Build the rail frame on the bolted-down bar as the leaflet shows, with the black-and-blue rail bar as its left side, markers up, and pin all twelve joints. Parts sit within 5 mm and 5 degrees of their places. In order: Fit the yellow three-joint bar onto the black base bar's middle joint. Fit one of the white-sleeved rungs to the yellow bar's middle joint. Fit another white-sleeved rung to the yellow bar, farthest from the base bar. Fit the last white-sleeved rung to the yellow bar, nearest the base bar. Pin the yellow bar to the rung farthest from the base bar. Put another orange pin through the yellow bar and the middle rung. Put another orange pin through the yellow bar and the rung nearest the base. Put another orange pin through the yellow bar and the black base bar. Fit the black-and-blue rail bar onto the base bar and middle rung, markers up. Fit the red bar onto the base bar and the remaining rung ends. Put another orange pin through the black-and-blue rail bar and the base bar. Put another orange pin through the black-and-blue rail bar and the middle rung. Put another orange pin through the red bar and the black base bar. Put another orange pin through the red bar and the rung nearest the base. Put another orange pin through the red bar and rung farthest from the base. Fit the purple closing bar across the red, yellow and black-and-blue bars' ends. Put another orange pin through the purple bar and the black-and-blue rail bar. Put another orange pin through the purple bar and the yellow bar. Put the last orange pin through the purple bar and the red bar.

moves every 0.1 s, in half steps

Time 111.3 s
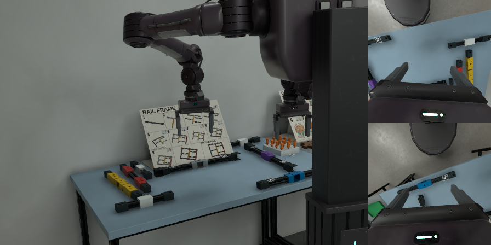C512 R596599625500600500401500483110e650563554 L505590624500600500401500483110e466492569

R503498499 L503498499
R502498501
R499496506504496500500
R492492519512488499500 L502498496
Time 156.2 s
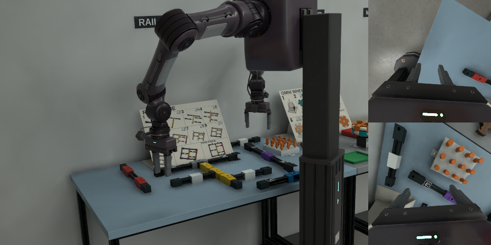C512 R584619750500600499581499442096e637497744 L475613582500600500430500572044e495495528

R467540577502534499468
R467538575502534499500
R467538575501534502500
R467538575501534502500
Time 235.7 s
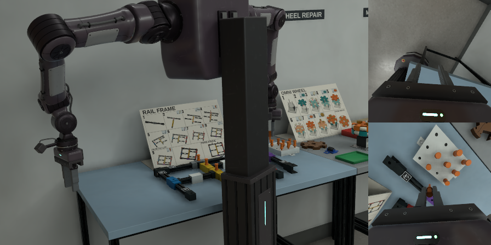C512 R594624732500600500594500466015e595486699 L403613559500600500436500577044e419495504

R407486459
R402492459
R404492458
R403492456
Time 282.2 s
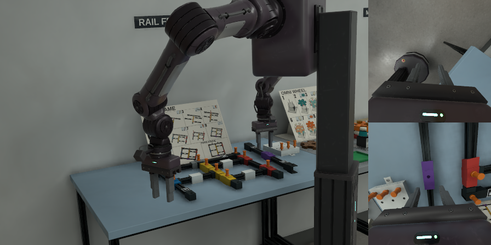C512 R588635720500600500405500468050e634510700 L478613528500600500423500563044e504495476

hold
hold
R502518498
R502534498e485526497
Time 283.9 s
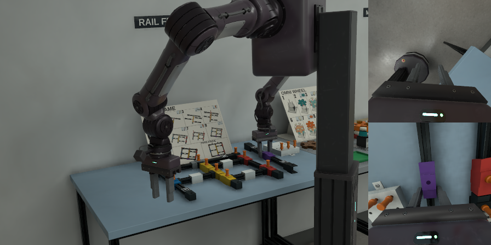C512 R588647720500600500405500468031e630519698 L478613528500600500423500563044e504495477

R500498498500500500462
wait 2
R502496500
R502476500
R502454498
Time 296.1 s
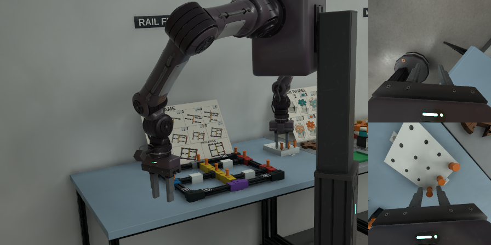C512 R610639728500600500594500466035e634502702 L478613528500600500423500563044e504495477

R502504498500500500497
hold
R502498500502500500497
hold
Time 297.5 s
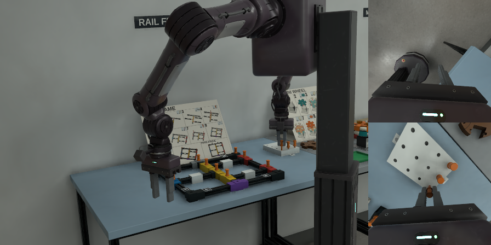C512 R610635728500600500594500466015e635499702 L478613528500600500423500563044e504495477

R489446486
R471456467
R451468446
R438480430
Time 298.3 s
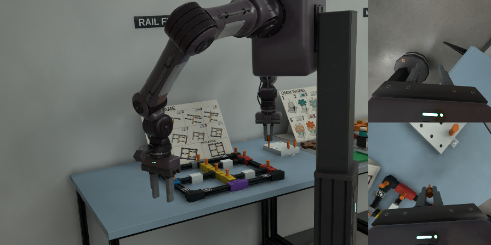C512 R588623704500600500594500466015e636495702 L478613528500600500423500563044e504495477

R430492421e469540508
R428492420e461544509
R428492422e453546509
R432494421e450552505
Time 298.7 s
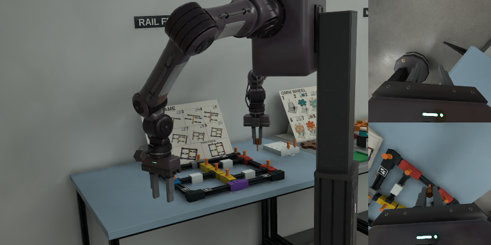C512 R572621687500600500594500466015e628504704 L478613528500600500423500563044e504495477

R430492421
R432494419
R430494421
R430492421
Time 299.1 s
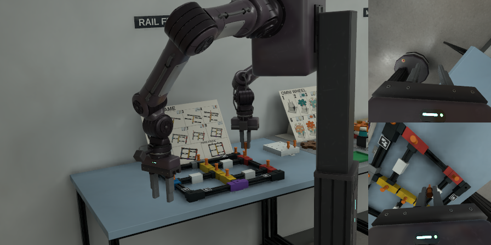C512 R556620669500600500594500466015e615517703 L478613528500600500423500563044e504495477

R430492421
R430494421
R430494421
R430498421e404536463
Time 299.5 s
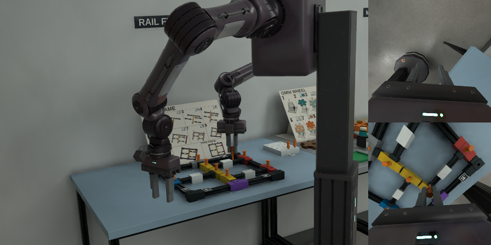C512 R540619652500600500594500466015e596529697 L477613528500600500423500563044e504495477

R430500421e391516463
R432504421e385498462
R433508423e386488456
R431510425e402496443
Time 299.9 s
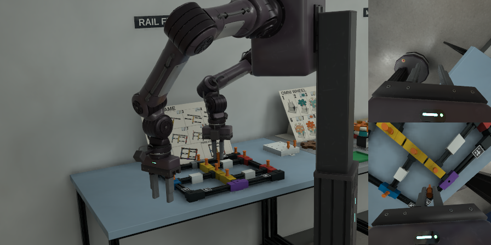C512 R524620634500600500594500466015e571530688 L477613528500600500423500563044e504495477

R433510425e420510432
R433512423e431512423
R433514423
R435518425
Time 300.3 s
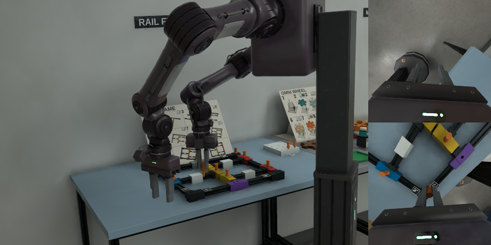C512 R509623617501600500594499466015e555532671 L477613528500600500423500563044e504495477

R440524430
R456528451
R474528472
R492516489
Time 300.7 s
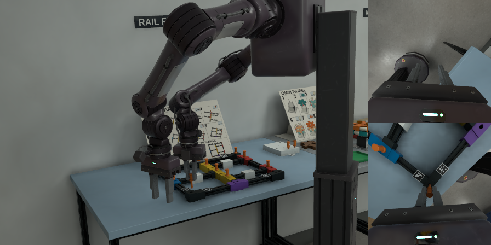C512 R498629606501600500594499466015e547533655 L477613527500600500423500563044e504495477

hold
hold
R502500502
hold
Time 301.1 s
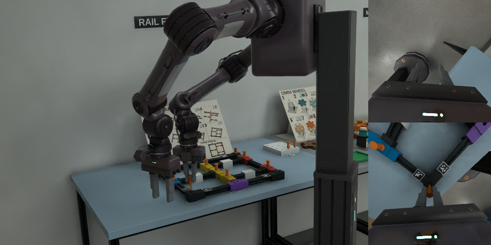C512 R498630605500600500594500466015e547534655 L478613528500600500423500563044e504495477

hold
R504504499
R504510499
R504518499
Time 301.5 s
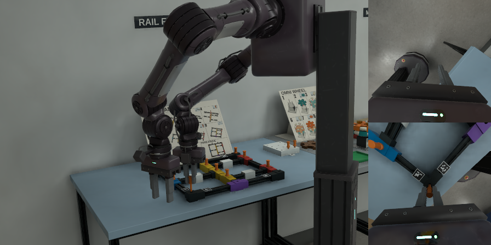C512 R498631605500600500594500466015e547534654 L477613528500600500423500563044e504495477

R502522502
R502526502
R502528500
R504524499
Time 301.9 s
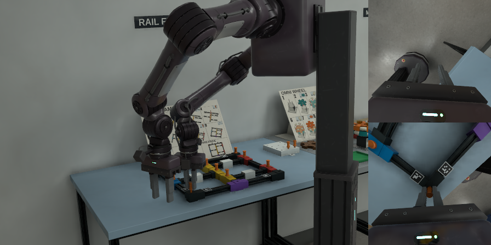C512 R498637605500600500594500466015e548536651 L477613528500600500423500563044e504495477

R504518501
R502510502
hold
hold
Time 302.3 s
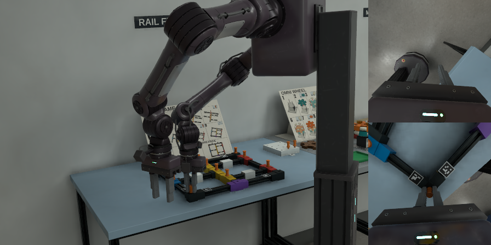C512 R498639605500600500594500466015e548536650 L478613528500600500423500563044e504495477

hold
R502504502500500500510
hold
hold
hold
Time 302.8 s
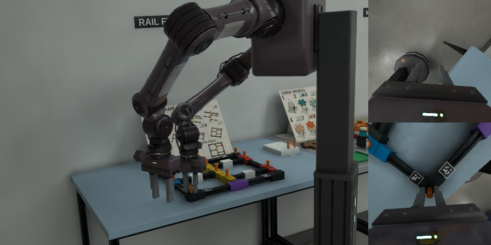C512 R498640605500600500594500466025e548536650 L478613528500600500423500563044e504495477

R502500502
hold
R502488502
R502464500
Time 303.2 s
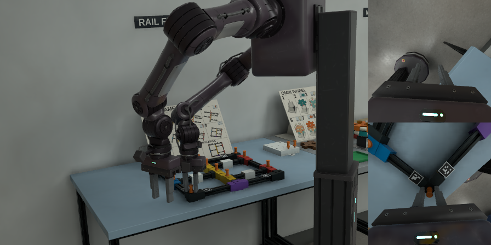C512 R498638605500600500594500466025e548536650 L477613528500600500423500563044e504495477

R505448503
R510446508
R525456524
R545468545
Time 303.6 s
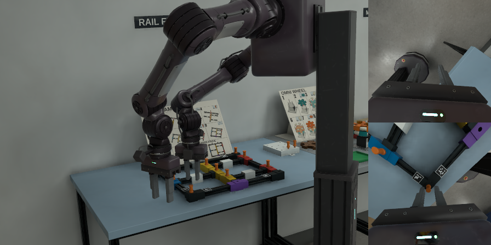C512 R501628608500600500594500466025e549534658 L477613528500600500423500563044e504495477

R563480564e537494580
R573492574
R576498577
R576500577
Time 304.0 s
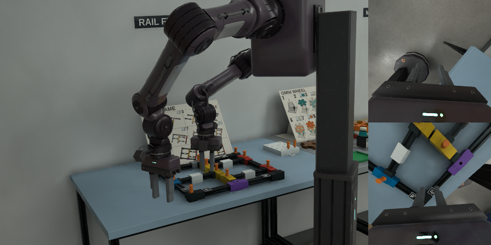C512 R517626625500600500594500466025e560533677 L478613528500600500423500563044e504495476

R575500575
R575500575
R575500575
R575500575e576468557
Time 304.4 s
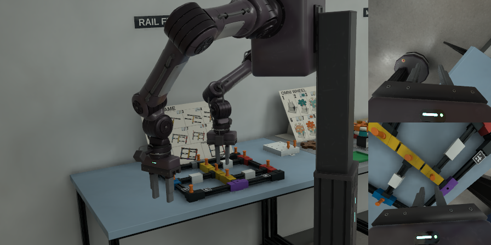C512 R533626641500600500594500466025e577530692 L477613528500600500423500563044e504495476

R576500577
R574500578
R575500575
R573500576
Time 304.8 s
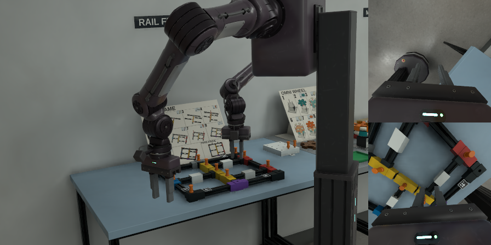C512 R549626658500600500594500466025e596521702 L478613528500600500423500563044e504495476

R575500575
R576498577
R573498576
R573500576
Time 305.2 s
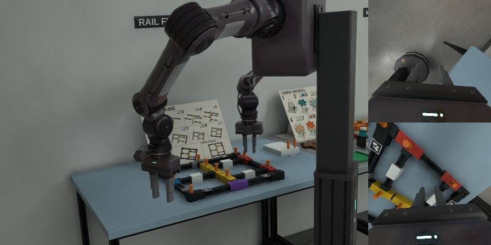C512 R565626675500600500594500466025e615511705 L478613528500600500423500563044e504495477

R576500577
R576500577
R573500576
R573500576
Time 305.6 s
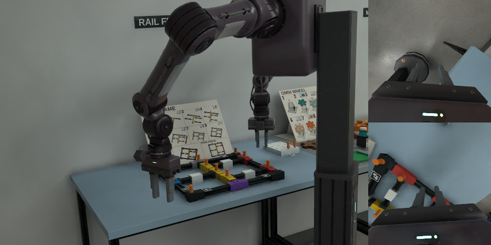C512 R581626692500600500594500466025e629501704 L478613528500600500423500563044e504495477

R575500575
R575498575
R573498576
R573500574
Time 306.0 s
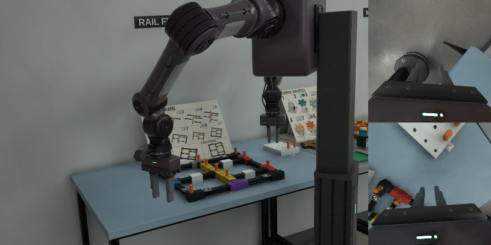C512 R597626709500600500594500466025e637493702 L478613528500600500423500563044e504495477

R573500576
R575498575
R570502572
R565512565
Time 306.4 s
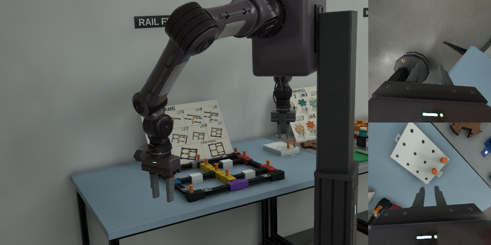C512 R613627726500600500594500466025e639491701 L478613528500600500423500563044e504495477

R552526549
R530538531
R515544514
R504546501
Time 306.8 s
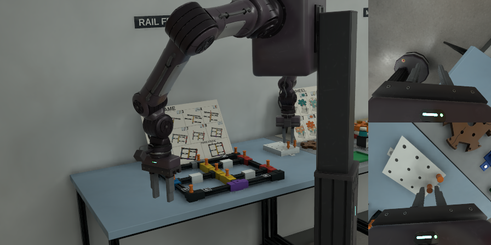C512 R619635732500600500594500466025e635497702 L478613528500600500423500563044e504495477

R502536498e475528507
R500516498
hold
hold
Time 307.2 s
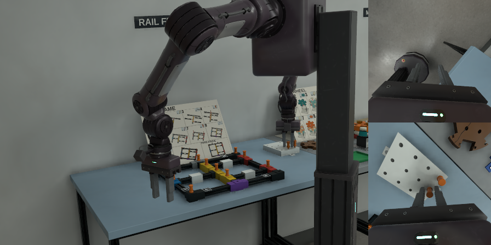C512 R619639732500600500594500466025e632501703 L478613528500600500423500563044e504495477

hold
hold
hold
R502498498
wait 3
R500498498500500500475
hold
hold
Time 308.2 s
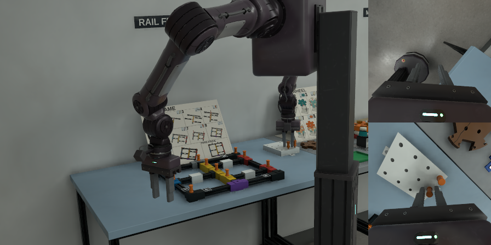C512 R619639732500600500594500466021e632500703 L478613528500600500423500563044e504495477

hold
hold
hold
R502488498
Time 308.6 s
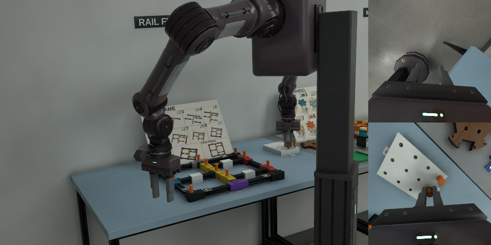C512 R619639732500600500594500466015e632500703 L478613528500600500423500563044e504495477

R502468498
R499452496
R497444493
R485450476
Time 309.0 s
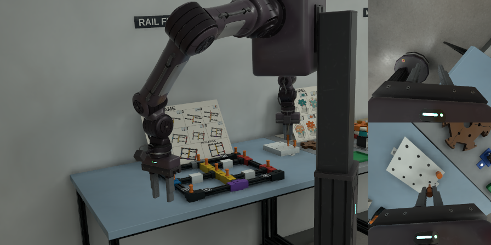C512 R618628731500600500594500466015e637493702 L478613528500600500423500563044e504495477

R468464451
R453480432
R445492421
R439496416
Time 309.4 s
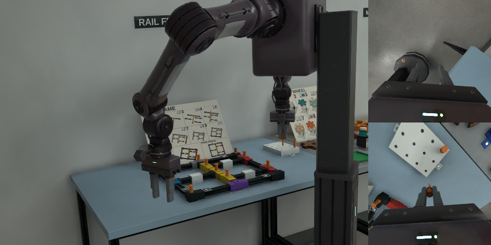C512 R607625716500600500594500466015e640489700 L478613528500600500423500563044e504495477

R439498412
R441500411
R441500413
R439500414
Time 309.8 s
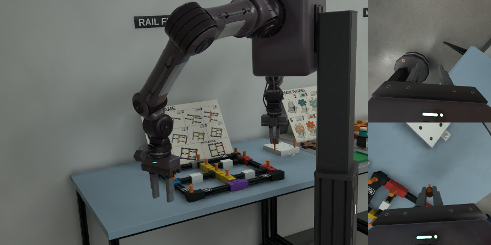C512 R593625697500600500594500466015e638492702 L478613528500600500423500563044e504495477

R441500413
R441500413
R439498414e454540515
R439498414e443546513
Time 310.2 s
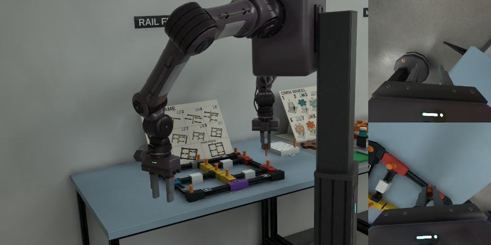C512 R580624678500600500594500466015e629501704 L478613528500600500423500563044e504495477

R439498416e437550510
R441500413e428554505
R441500413
R441500413
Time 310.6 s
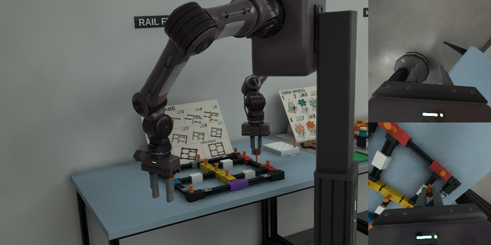C512 R566624658500600500594500466015e614513705 L477613528500600500423500563044e504495477

R441500415
R441500415
R441500413
R443502415e406550456
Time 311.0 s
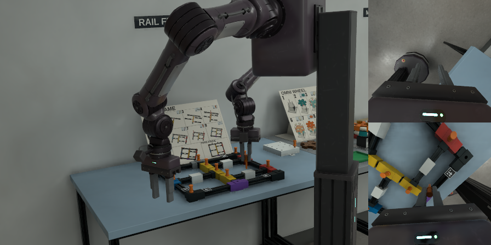C512 R553625639500600500594500466015e595526699 L477613528500600500423500563044e504495477

R444508419e411544449
R453516434e432538452
R472524456e458528463
R488520478
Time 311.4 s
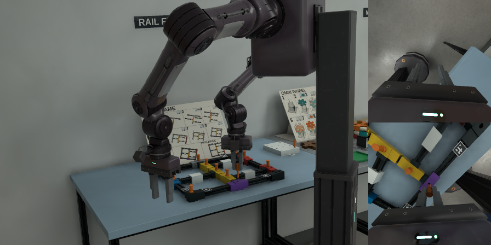C512 R543629627501600500594500466015e580534689 L477614527500600500423500563044e504495477

hold
R502502502
R502500502
hold
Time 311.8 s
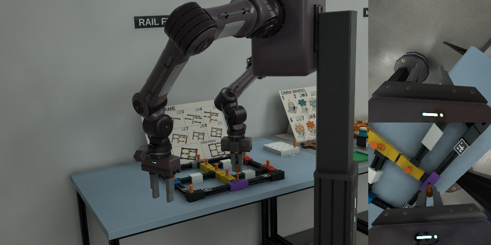C512 R543629626500600500594500466015e579535688 L478613528500600500423500563044e504495477

hold
R500504500
R500512500
R502518500
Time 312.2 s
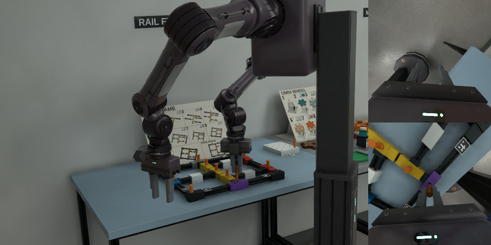C512 R543631626500600500594500466015e579536688 L477613528500600500423500563044e504495477

R502522502500500502500
R502526502
R502528500
R502526500
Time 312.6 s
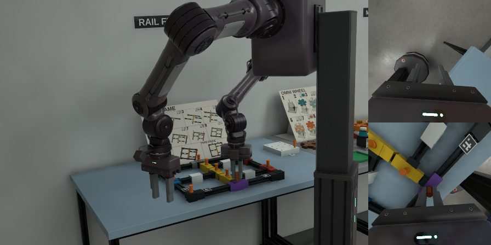C512 R543637626500600500594500466015e579537686 L478613528500600500423500563044e504495477

R504520501
R504510501
hold
hold
R502502502500500500510
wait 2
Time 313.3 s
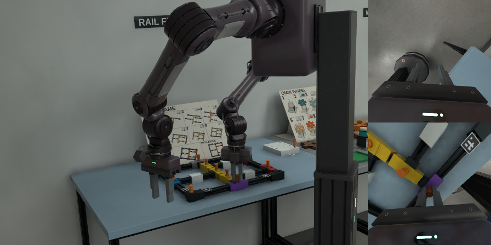C512 R543639626500600500594500466015e579538686 L477613528500600500423500563044e504495477

hold
hold
hold
R502488500
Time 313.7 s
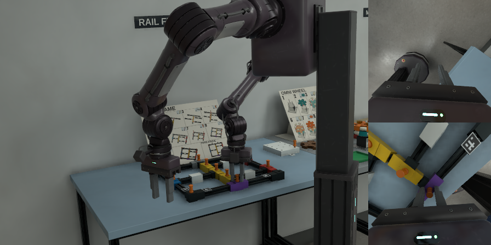C512 R543639626500600500594500466025e579538686 L477613528500600500423500563044e504495477

R502466500
R503450504
R508448509
R521456527
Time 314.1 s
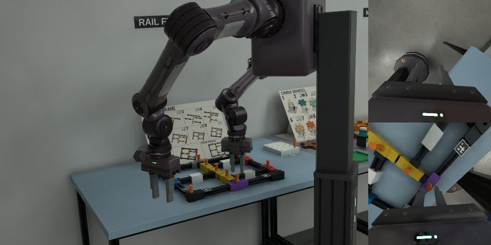C512 R544629627499600500594501466025e581536688 L477613528500600500423500563044e504495477

R540470550
R556482569e560456550
R564492580e575448551
R566498581e583446543
